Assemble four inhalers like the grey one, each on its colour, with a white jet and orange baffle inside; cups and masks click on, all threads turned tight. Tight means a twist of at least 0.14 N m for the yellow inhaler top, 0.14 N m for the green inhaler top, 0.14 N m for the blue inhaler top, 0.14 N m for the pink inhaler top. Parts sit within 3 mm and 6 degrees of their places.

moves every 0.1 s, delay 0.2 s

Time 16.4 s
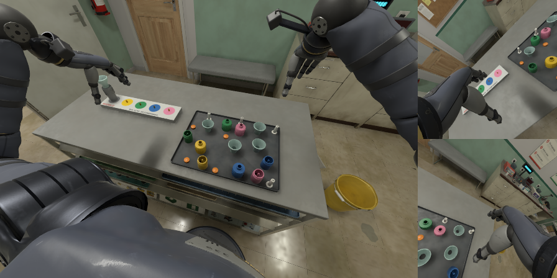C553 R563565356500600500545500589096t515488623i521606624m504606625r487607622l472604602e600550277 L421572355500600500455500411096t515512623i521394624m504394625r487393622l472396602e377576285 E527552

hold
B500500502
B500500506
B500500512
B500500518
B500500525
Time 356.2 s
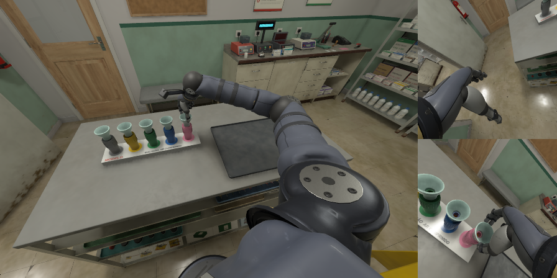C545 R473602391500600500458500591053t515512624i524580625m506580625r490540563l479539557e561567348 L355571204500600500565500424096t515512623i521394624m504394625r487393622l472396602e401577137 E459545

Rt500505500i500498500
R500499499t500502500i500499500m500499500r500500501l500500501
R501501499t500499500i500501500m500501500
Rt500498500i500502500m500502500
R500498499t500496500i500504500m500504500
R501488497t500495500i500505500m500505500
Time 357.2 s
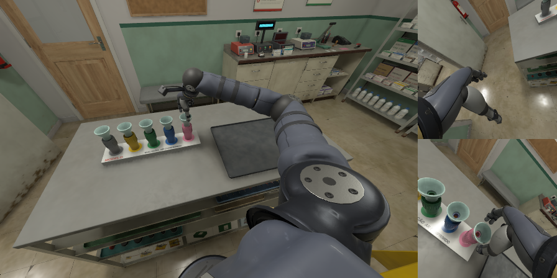C545 R473596389499600500458500591072t515503625i524590626m507590626r490540563l479539557e562564348 L355571204500600500565500424096t515512623i521394624m504394625r487393622l472396602e401577137 E459545

R509473452e506488499
R509479453e506489499
R508485457
R506494467
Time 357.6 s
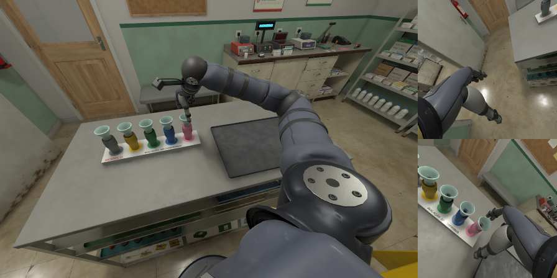C545 R477583370499600501458499591091t515494625i524600625m507600626r491540565l478539559e566560348 L355571204500600500565500424096t515512623i521394624m504394625r487393622l472396602e401577137 E459545

R504501479
R502503490
hold
hold
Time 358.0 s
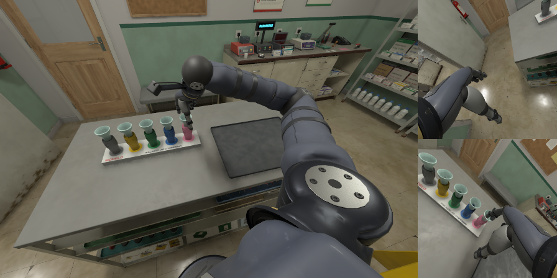C545 R479582358499600500458499591091t515494625i524600625m507600626r490540565l478539560e566560347 L355572204500600500565500424096t515512623i521394624m504394625r487393622l472396602e402577137 E459545

hold
hold
hold
hold
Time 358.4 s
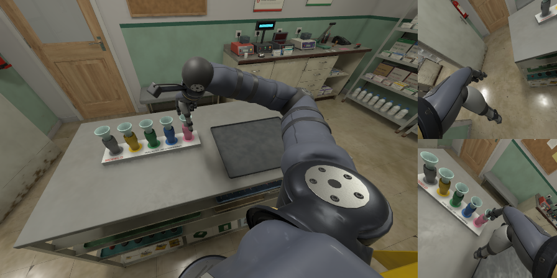C545 R479582358500600500458500591091t515494625i524600625m507600626r490540565l478539560e566560347 L355572204500600500565500424096t515512623i521394624m504394625r487393622l472396602e402577137 E459545

hold
hold
hold
hold
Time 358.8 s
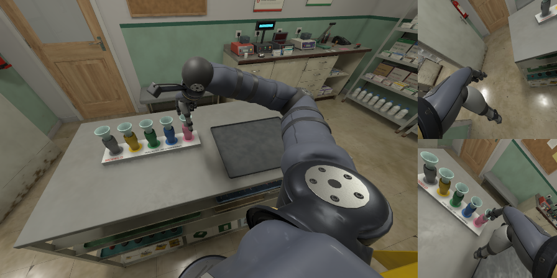C545 R479582358500600500458500591091t515494625i524600625m507600626r490540565l478539560e566560347 L355572204500600500565500424096t515512623i521394624m504394625r487393622l472396602e402577137 E459545

hold
hold
hold
hold
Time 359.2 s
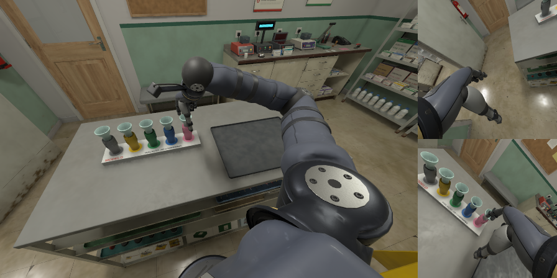C545 R479582358500600500458500591091t515494625i524600625m507600626r490540565l478539560e566560347 L355572204500600500565500424096t515512623i521394624m504394625r487393622l472396602e402577137 E459545

done
